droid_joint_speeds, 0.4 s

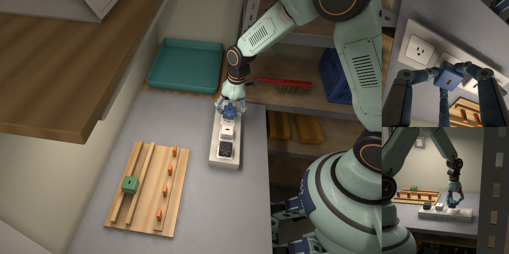R joints 37 27 113 10 34 -135, 349 -268 899, 1 1 -100, 0 100 1, 38, tips 0 -21 142, 27 12 145, -28 12 145. Torso joints 278. Base. Camera 398 439 1597, 9 -64 -76, -99 -17 2

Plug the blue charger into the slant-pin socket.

[0.05, 0.07, -0.05, 0.16, 0.08, -0.22, 0.84, 0.000, 0.000, 0.000, 0.000, 0.001, -0.002, 0.003, 0.001, -0.003, 0.000, 0.000, 0.000, 0.000]
